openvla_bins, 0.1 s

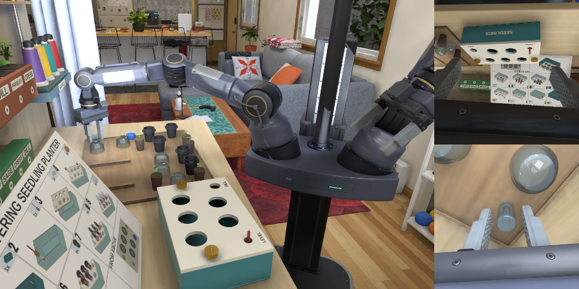R -459 -26 1169, -2 91 41, -55 33 -76, 37. L 314 -16 636, -69 68 25, 8 41 -91, 110. Base. Camera 1364, 2 -91 -41

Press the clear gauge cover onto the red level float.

128 128 128 128 128 128 0 128 128 128 128 128 128 255 128 128 128
